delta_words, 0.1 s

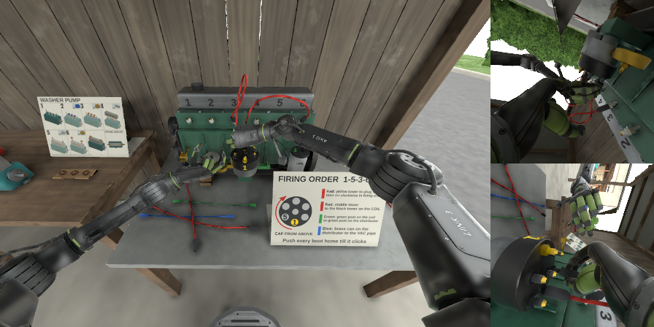R -37 367 542, -40 56 73, -90 -8 -44, 13, tips 14 31 124, 22 58 125, 6 59 125, -10 43 56, -22 42 51. L -121 345 460, 33 -48 81, -94 -19 28, 69, tips 15 -5 124, 24 -88 126, 6 -89 125, -10 -40 66, -21 -39 60. Base. Head 0 41. Camera 676, 0 66 75, 100 0 0

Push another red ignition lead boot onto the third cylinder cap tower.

R down 4 tipaway 0 close 13t503529489i499484493m499487494r500500500l500500500 L right 0 open 1t499500500i500500500m500500500r500500500l500500500
